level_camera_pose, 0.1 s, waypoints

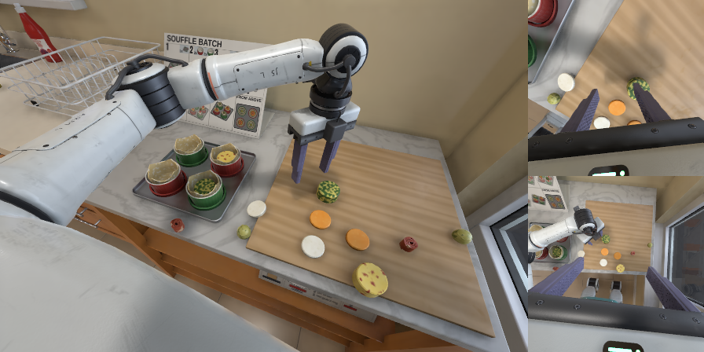R 163 -71 151, 14 94 31, 91 0 -42, 128. L 113 360 338, -1 100 -1, 90 1 43, 71. Head 25 48. Camera 464, 0 74 67, 100 0 0
R541482288514594531591500458128 L528590335499600499590501543071 E500500

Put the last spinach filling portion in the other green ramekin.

L543597334500600500591500542071 E499500
